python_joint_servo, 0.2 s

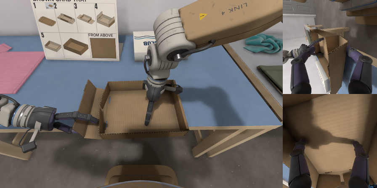R joints 122 -5 -122 95 -49 24 25, 375 -35 815, 1 7 -100, -97 22 0, 126, tips 0 -75 146, 0 74 147. L joints 94 81 -110 136 -26 21 58, 269 169 862, 4 -87 -50, -2 50 -87, 82, tips 0 51 146, 0 -48 147. Torso joints 374. Base. Head 0 52. Camera 109 2 1236, 62 0 -79, 0 -100 0
right.servo_j([2.132, -0.084, -2.130, 1.661, -0.860, 0.415, 0.432])
right.gripper.move(0.126)
right.move_thumb(0.000, -0.075, 0.146)
right.move_index(0.000, 0.074, 0.147)
left.servo_j([1.648, 1.418, -1.921, 2.367, -0.458, 0.373, 1.021])
left.gripper.move(0.082)
left.move_thumb(0.000, 0.051, 0.146)
left.move_index(0.000, -0.048, 0.147)
torso.move(0.374)
base.move(0.000, 0.000, 0.000)
head.move(0.001, 0.906)

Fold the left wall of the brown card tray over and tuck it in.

right.servo_j([2.113, -0.085, -2.139, 1.651, -0.850, 0.415, 0.422])
right.gripper.move(0.117)
right.move_thumb(0.000, -0.068, 0.148)
right.move_index(0.000, 0.069, 0.148)
left.servo_j([1.680, 1.398, -1.897, 2.380, -0.494, 0.363, 1.067])
left.gripper.move(0.068)
left.move_thumb(0.000, 0.047, 0.146)
